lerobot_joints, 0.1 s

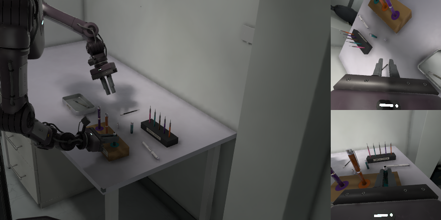R joints -5 8 -69 59 51 16 -151, 374 30 75, 92 33 -21, 34 -94 0, 9. L joints -12 59 -14 90 -50 2 -42, 392 333 129, 28 -48 -83, -78 40 -49, 17. Torso joints 900. Base. Camera 204 -1387 998, 22 85 -48, 97 -22 6
{"right_j1.pos": -5.4, "right_j2.pos": 7.7, "right_j3.pos": -68.6, "right_j4.pos": 58.8, "right_j5.pos": 51.0, "right_j6.pos": 16.3, "right_j7.pos": -150.6, "right_grip.pos": 9, "left_j1.pos": -12.2, "left_j2.pos": 59.4, "left_j3.pos": -13.7, "left_j4.pos": 89.6, "left_j5.pos": -49.8, "left_j6.pos": 1.9, "left_j7.pos": -42.2, "left_grip.pos": 16, "t1.pos": 900.4, "forward.pos": 0.0, "left.pos": 0.0, "turn_left.pos": 0.0}

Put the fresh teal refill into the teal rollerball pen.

{"right_j1.pos": -5.4, "right_j2.pos": 7.6, "right_j3.pos": -68.7, "right_j4.pos": 58.7, "right_j5.pos": 50.9, "right_j6.pos": 16.4, "right_j7.pos": -150.5, "right_grip.pos": 0, "left_j1.pos": -2.2, "left_j2.pos": 51.6, "left_j3.pos": -15.5, "left_j4.pos": 87.5, "left_j5.pos": -56.7, "left_j6.pos": -8.1, "left_j7.pos": -22.0, "left_grip.pos": 16, "t1.pos": 900.4, "forward.pos": -0.1, "left.pos": -0.2, "turn_left.pos": 0.0}
